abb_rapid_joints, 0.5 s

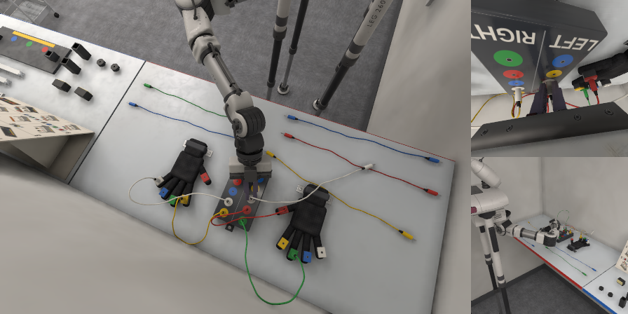R joints 58 85 -101 115 54 -45 39, 810 81 904, 60 36 -71, -53 85 -1, 11. Torso joints 676. Base. Camera 873 119 1534, -21 -21 -95, -50 86 -7
MoveAbsJ [57.5,84.5,-100.8,114.6,53.6,-44.8,38.9], vmax, fine, tool0;
g_MoveTo 11.2;
Set_torso [675.5];
Set_base [0.0,0.0,0.0];

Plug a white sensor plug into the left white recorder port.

MoveAbsJ [56.9,85.6,-100.7,114.3,55.9,-45.8,38.6], vmax, fine, tool0;
g_MoveTo 0.0;
